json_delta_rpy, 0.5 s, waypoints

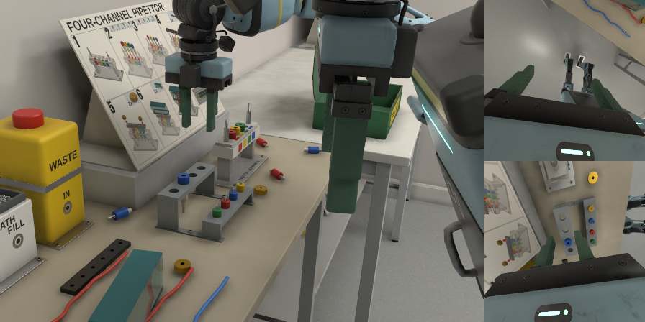R 501 -334 164, -1 -1 -100, -97 26 0, 38. L 291 222 326, 0 0 -100, 0 -100 0, 110. Base. Camera 330 660 502, 8 -92 -38, -99 -10 4

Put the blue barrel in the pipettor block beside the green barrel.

{"right": {"position": {"x": 17.3, "y": 56.9, "z": -52.4}, "rotation": {"roll": 0.2, "pitch": 0.0, "yaw": 0.1}}, "left": {"position": {"x": 0.1, "y": -0.2, "z": -0.5}, "rotation": {"roll": 0.0, "pitch": 0.1, "yaw": 0.0}}, "base": {"forward": -0.1, "left": -0.1, "turn_left": 0.0}}
